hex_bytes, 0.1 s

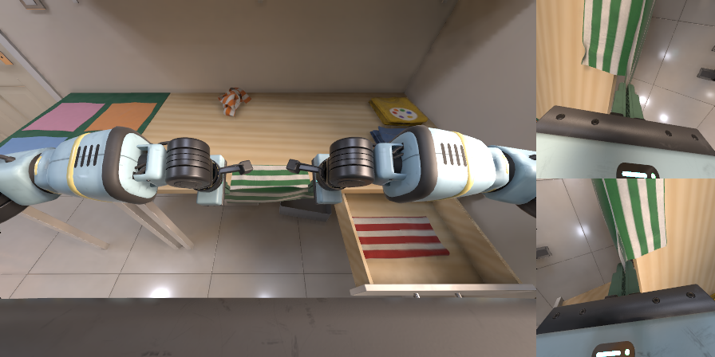R 126 414 294, -7 91 40, 0 -40 92, 2. L -120 414 289, 7 92 39, 0 39 -92, 3. Base. Head 0 52. Camera 1303, 0 78 62, 100 0 0

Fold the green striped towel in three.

7FF82C84A86E80B810FFF8087D483D7917FD7F9FFF800800800800800
